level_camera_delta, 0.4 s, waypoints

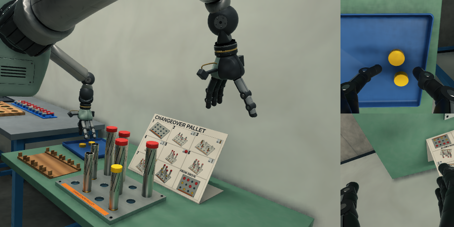R 187 98 783, 29 94 20, -56 0 83, 126, tips 0 -75 145, 23 74 147, 0 74 147, -23 74 147. L -438 446 1518, -1 100 0, -62 -1 78, 51, tips 0 35 145, 23 -103 129, 0 -33 147, -23 -103 129. Base. Camera 524, 2 18 98, 99 -12 0

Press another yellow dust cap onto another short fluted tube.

R500500499500500500500i500500500m500500500 L500511501501500500499t500500500i500500500m500500500r500500500 B500500500
